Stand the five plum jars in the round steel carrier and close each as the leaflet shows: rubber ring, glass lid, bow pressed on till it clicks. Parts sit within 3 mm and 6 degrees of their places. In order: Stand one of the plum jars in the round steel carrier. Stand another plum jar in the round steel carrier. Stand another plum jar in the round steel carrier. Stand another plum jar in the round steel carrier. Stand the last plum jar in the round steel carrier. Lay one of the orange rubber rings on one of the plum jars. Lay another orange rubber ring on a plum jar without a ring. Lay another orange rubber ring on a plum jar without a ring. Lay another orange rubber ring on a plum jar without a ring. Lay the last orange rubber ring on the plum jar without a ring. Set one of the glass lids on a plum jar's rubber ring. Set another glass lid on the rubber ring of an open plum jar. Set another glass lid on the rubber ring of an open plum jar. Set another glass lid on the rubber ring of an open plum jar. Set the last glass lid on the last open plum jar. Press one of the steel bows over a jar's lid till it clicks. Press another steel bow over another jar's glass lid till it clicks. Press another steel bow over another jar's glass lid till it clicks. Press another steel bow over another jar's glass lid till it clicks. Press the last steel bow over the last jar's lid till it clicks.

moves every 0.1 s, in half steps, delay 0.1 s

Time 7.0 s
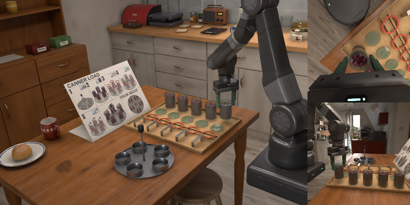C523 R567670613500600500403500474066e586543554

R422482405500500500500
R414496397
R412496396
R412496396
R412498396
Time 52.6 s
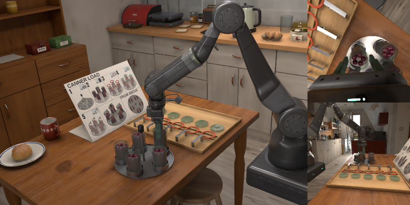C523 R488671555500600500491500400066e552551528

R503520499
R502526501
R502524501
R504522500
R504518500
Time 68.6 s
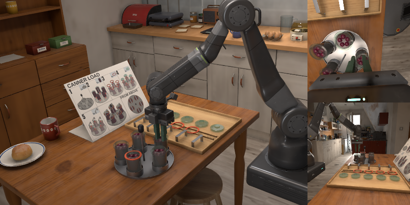C523 R492667539500600500577500436021e557548520

R573504608
R566506614
R563504615
R563504615
R561506614
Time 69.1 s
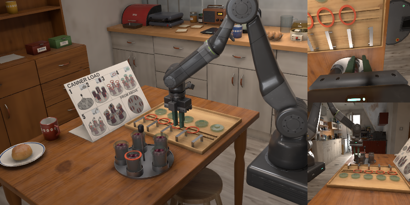C523 R511669568500600499577500436021e565544533

R561510614
R557516610
R545536587
R532558558
R516558529
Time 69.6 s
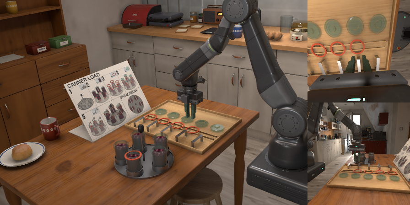C523 R525675595500600499577499436021e566547547

R506542511
R502520501
R501506498
hold
hold
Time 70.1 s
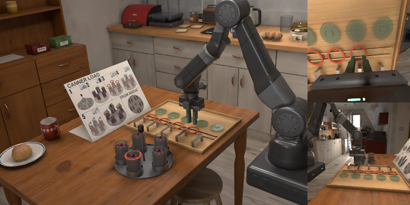C523 R526683597500600500577500436021e561551553

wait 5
R501522498
R501544498
R501546498
R501530498
R503514499
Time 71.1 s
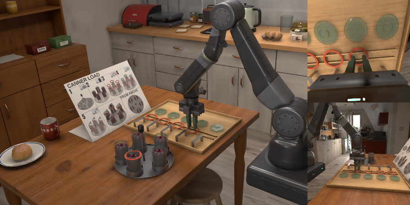C523 R526690597500600500577499436021e557555556

R502504501500500500514
hold
hold
hold
hold
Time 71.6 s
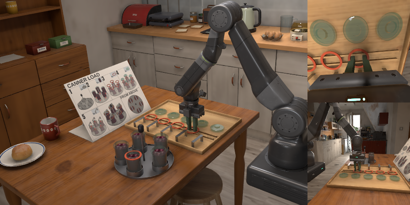C523 R526692597501600500577499436031e556556557

R501498498
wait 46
R500474500
R496448498
R479420489
R458410477
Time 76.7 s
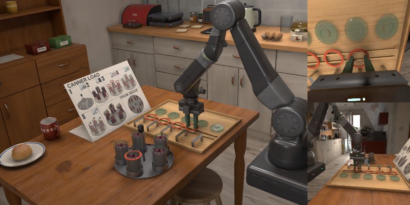C523 R525687597500600500577499436031e559553554

R428424464
R403450453
R386474446500500500500
R384486440
R386488437
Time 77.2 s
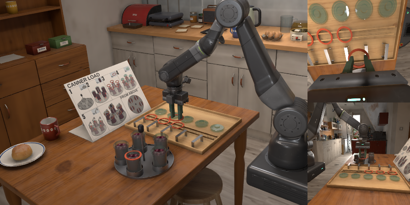C523 R505671587501600500577500436031e558550544

R388490431
R392490427
R397490422
R399488416
R403490414
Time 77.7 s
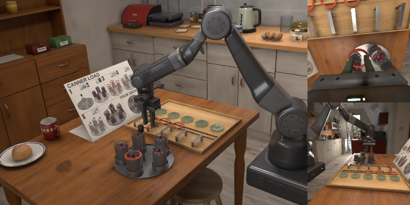C523 R475668569501600500577499436031e544558535

R410490417
R420490423
R438494438
R456502457
R477518477
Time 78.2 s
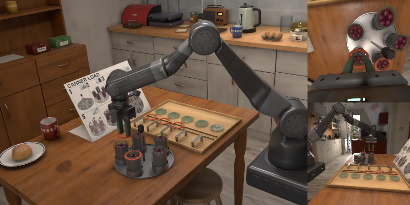C523 R452666548501600500577499436031e532567525

R492530492
R501528498
R503518499
R503508499
hold
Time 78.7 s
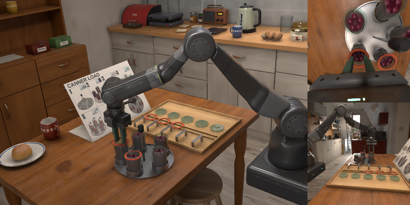C523 R448672544501600500577500436031e528571524

hold
hold
hold
R504498502
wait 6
R504496502500500500490
hold
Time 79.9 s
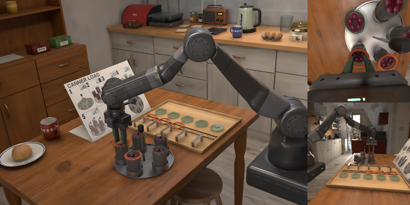C523 R448672545500600500577500436031e528571524

R502498501
hold
hold
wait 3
R507474505
R514452513
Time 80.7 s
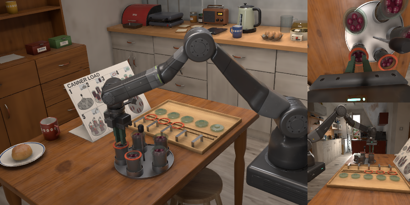C523 R448672545501600500577499436021e528571524

R535456535
R558478558
R575498579
R585512590
R589518596
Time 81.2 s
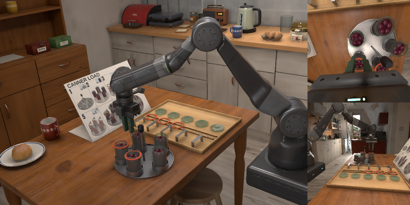C523 R459665556500600500577500436021e536563530

R589518596
R590518594
R590518594
R590518594
R590518594
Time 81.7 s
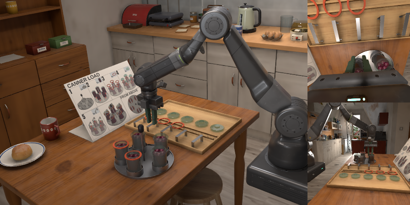C523 R482671582500600499577499436021e546558542

R590518594
R586520592
R577524579
R560530563
R536534538
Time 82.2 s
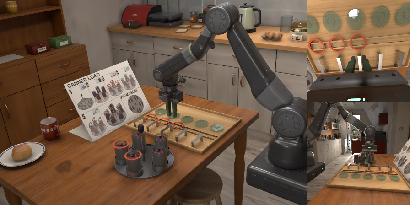C523 R505677606500600499577499436021e553557556

R516534514
R504520502
hold
R501498498
hold
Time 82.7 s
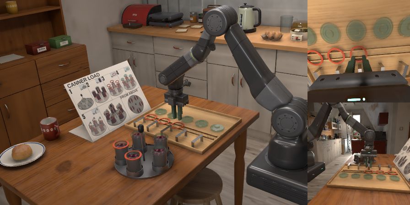C523 R510683611501600500577499436021e552560560

R501502498
R500520500
R502540501
R502544501
R502532501
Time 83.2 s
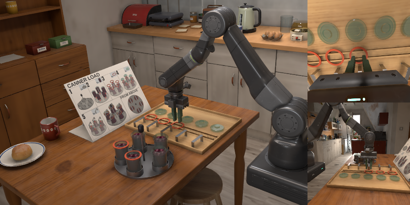C523 R510688611501600500577499436021e550562562

R503516499
R501504498499500502514
hold
R501500498500500500500
hold
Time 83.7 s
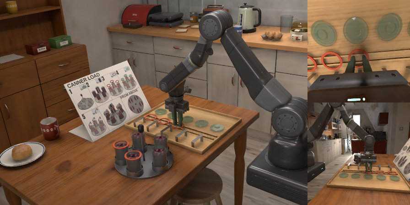C523 R510692611500600500577500436021e548564563

hold
hold
hold
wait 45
R500474500
R498446495
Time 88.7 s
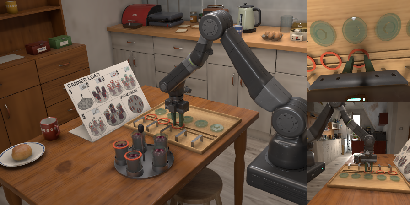C523 R510692611500600500577499436031e548564563

R494418473
R488408447
R479422414
R470450389
R466472374
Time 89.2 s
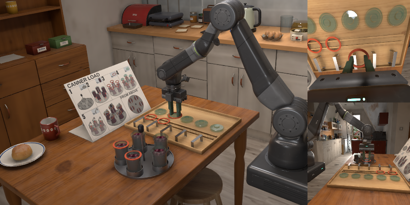C523 R506672598500600500577500436031e556553552

R466484369
R467488367
R465488367
R465488367
R466488367
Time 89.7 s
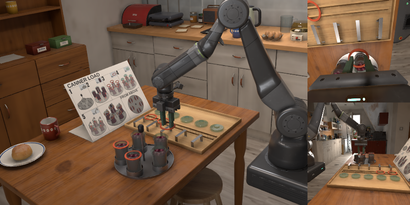C523 R496668563500600500577500436031e558548533

R469488373
R471490382
R474494405
R482502431
R491518461
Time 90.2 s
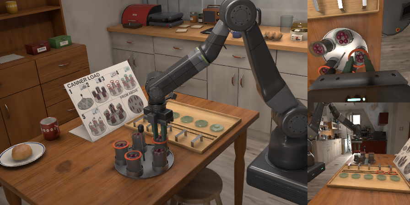C523 R488666533500600500577500436031e558547519

R496530485
R499528497
R502520501
R504510502
hold
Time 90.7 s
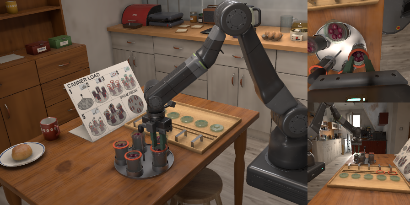C523 R487672529500600500577500436031e553550517

hold
hold
R502498501500500500490
hold
hold
hold
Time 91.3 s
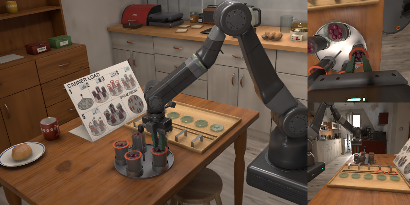C523 R487672529500600500577500436021e553550517

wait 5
R502474505
R503452519
R505456553
R507480588
R508502615
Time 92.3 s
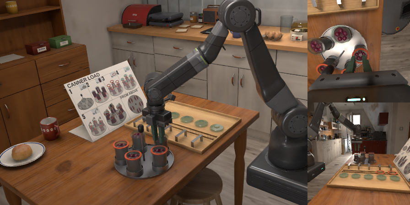C523 R488665534500600500577500436021e557548519

R509514629
R510518636
R510520636
R510520636
R510518636
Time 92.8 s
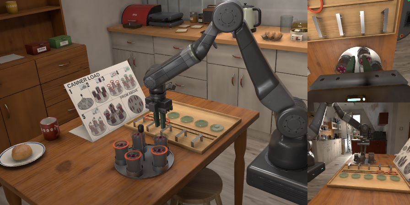C523 R490668568500600499577499436021e553551535

R510518636
R509518633
R509520633
R510520631
R509524618
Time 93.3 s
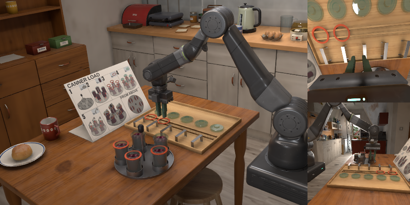C523 R492674604500600499577499436021e547561554

R507530593
R504534556
R503534523
R501520503
R501508498
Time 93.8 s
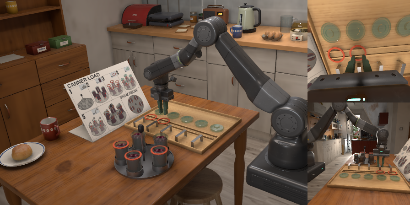C523 R493682625500600499577499436021e544571568

hold
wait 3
R499498497
hold
R501498498
hold
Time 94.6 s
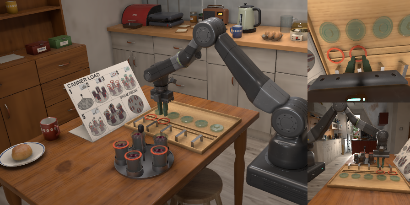C523 R493683625500600500577500436021e543571568

hold
R500522500
R497542501
R497544501
R500530500
R503516499
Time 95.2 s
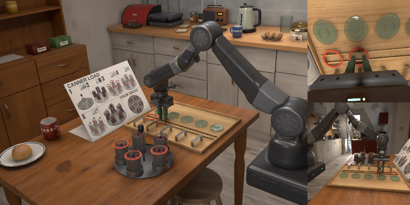C523 R492691625501600500577499436021e541575570

R501506498502500501514
hold
hold
R503498499
hold
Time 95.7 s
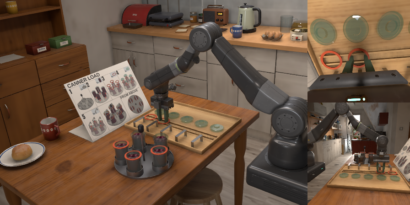C523 R492692625500600500577500436031e540576570

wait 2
R501474498
R497446492
R490422474
R478416451
R466430419
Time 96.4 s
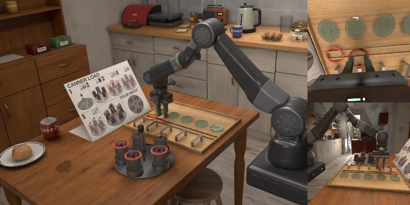C523 R491683623500600500577500436031e543571566

R454454395
R448470383498500499500
R447476381
R447480381
R447480381
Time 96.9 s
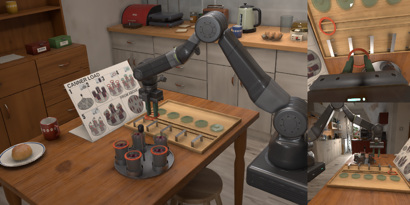C523 R479670596500600500577500436031e542563550

R450480386
R455482397
R466490419
R477498444
R489514471
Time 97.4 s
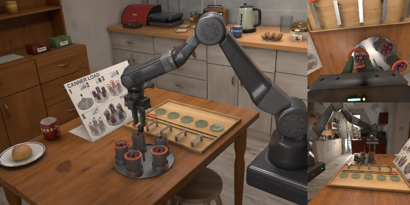C523 R466666568500600500576500436031e539561535

R497528488
R501528498
R502518501
R504508502
hold
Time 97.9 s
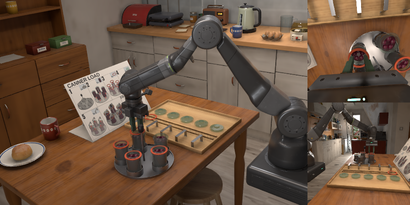C523 R464672564500600500577500436031e536564534

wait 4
R504498502
hold
hold
hold
R502498501500500500490
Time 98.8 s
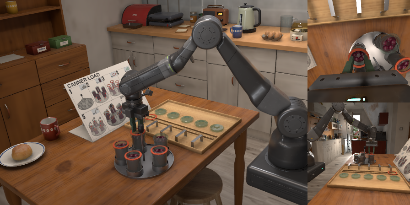C523 R465672564500600500577500436031e536564534

hold
hold
hold
hold
hold
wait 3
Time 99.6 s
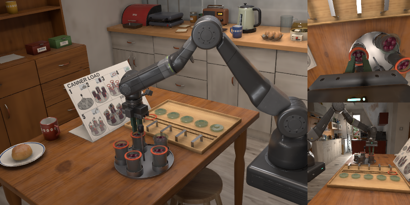C523 R465672564500600500577500436021e536564534

hold
R504480506
R506464520
R511470551
R514492583
R518508608
R522516619
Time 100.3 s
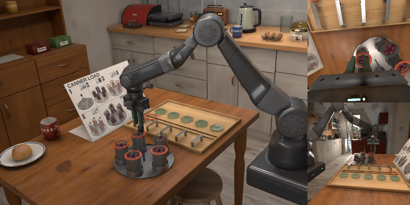C523 R466668575500600500577500436021e538563539

R524516624
R522516623
R521516625
R522518623
R522518623
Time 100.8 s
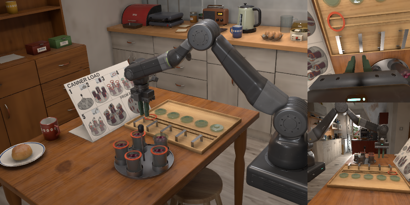C523 R471672607501600499577499436021e536571557

R522518619
R518524604
R515530581
R509532545
R504530517
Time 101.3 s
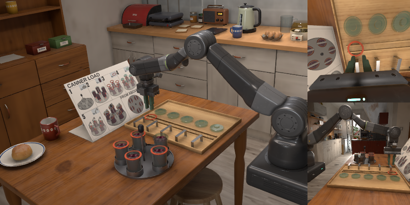C523 R476679636501600499577499436021e535585574

R501518503
hold
hold
R501498498
hold
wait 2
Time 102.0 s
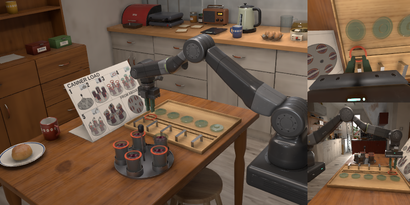C523 R477683639500600500577499436021e534588576

R499498497
hold
hold
R503500499
hold
R501510498
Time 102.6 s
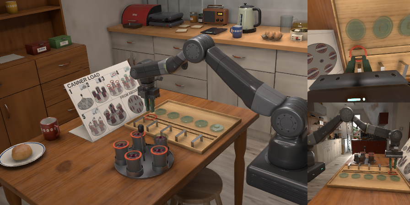C523 R476683638500600500577499436021e534588575

R497532501
R497544501
R500538500
R503522499
hold
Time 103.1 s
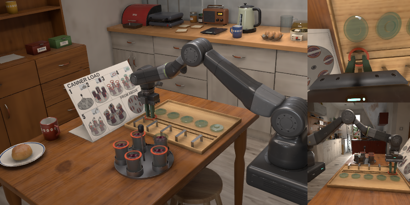C523 R476692639501600500577499436021e532592577

R503502499500500500514
R501498498
hold
hold
hold
hold
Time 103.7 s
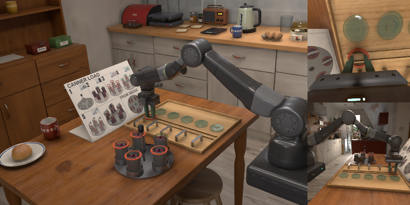C523 R476692639501600500577499436031e532593577

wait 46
R502474496
R502446490
R506428466
R512428438
R517442402
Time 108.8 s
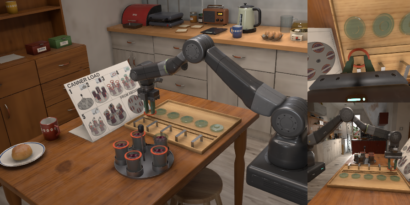C523 R476683636500600500577500436031e534586574

R519464377
R521476367500500500500
R521478367
R521476367
R521478367
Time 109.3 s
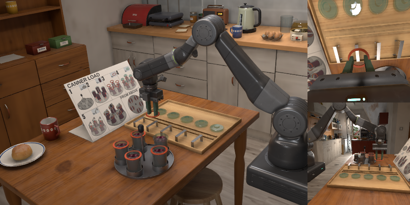C523 R481673605500600500577500436031e542565555

R523478368
R522478370
R521478374
R520482384
R516488409
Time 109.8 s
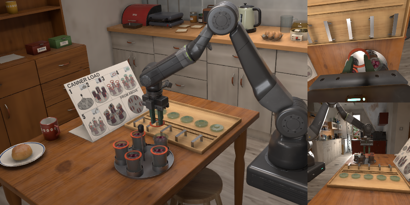C523 R486668570500600501577500436031e551552535

R511496435
R507514464
R505528485
R503530497
R500520500
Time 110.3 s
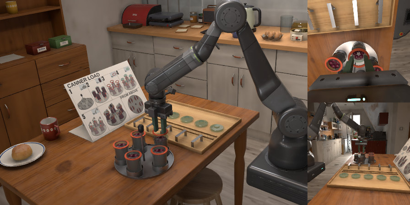C523 R489670554500600500577500436031e553550528

hold
hold
hold
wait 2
R504498502
hold
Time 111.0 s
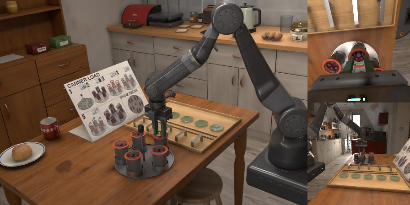C523 R489672554500600500577500436031e552551528

hold
hold
R503498499500500500490
hold
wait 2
R502500501
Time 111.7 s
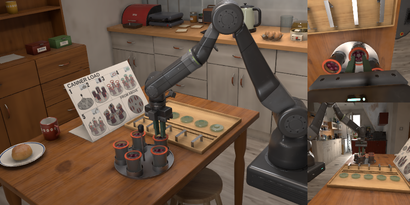C523 R489672555500600500577500436021e552551528

hold
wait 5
R511478505500500500523
R523462512500506500500
R552472531500522500500
R580494552500540500500
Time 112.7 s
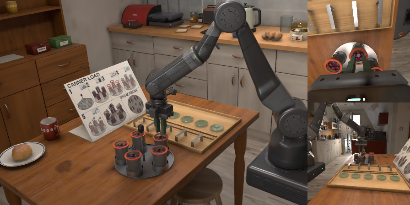C523 R491669556500600500576500434021e555549529

R593508563500554500500
R595512561500562500500
R591512557500566500500
R583512554502568501500
R580512552503568499500
